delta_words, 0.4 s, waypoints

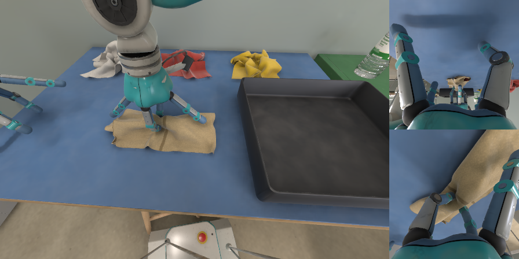R -80 250 220, 0 100 -2, -9 -1 -100, 6, tips 0 -7 123, 99 0 106, 0 13 124, -99 0 105. L -352 233 217, 46 89 -3, -58 32 75, 109, tips 0 61 123, 93 0 112, 0 -61 123, -95 0 109. Base. Head -9 52. Camera 278, 0 79 62, 100 0 0

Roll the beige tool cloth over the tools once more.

R down 2 tipaway 0 close 6t500506497i501500498m500489494r500500500 L right 0 open 1t500500500i503500497m500500500r499500500 B500500500
